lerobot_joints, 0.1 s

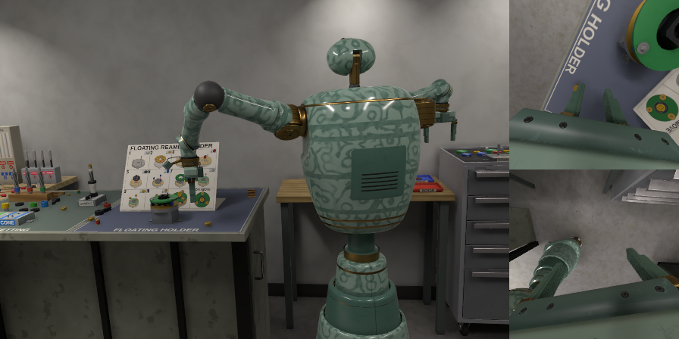R joints 92 -13 75 117 38 131 27, 320 -477 224, 0 0 -100, 0 -100 0, 110. L joints 55 128 -86 117 117 -64 -84, 148 589 104, 0 1 -100, 100 2 0, 34. Torso joints 382. Base. Camera -1421 539 511, 97 -12 -20, -13 -99 -6
{"right_j1.pos": 92.0, "right_j2.pos": -12.8, "right_j3.pos": 74.7, "right_j4.pos": 117.2, "right_j5.pos": 37.8, "right_j6.pos": 131.5, "right_j7.pos": 27.5, "right_grip.pos": 100, "left_j1.pos": 55.2, "left_j2.pos": 127.6, "left_j3.pos": -86.2, "left_j4.pos": 117.1, "left_j5.pos": 116.8, "left_j6.pos": -63.7, "left_j7.pos": -84.1, "left_grip.pos": 31, "t1.pos": 382.3, "forward.pos": 0.0, "left.pos": 0.0, "turn_left.pos": 0.0}

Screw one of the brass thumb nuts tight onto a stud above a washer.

{"right_j1.pos": 91.6, "right_j2.pos": -12.8, "right_j3.pos": 74.8, "right_j4.pos": 117.2, "right_j5.pos": 38.2, "right_j6.pos": 131.5, "right_j7.pos": 27.6, "right_grip.pos": 100, "left_j1.pos": 54.9, "left_j2.pos": 128.5, "left_j3.pos": -88.6, "left_j4.pos": 120.7, "left_j5.pos": 112.9, "left_j6.pos": -60.5, "left_j7.pos": -73.2, "left_grip.pos": 31, "t1.pos": 384.3, "forward.pos": -0.1, "left.pos": 0.0, "turn_left.pos": 0.0}
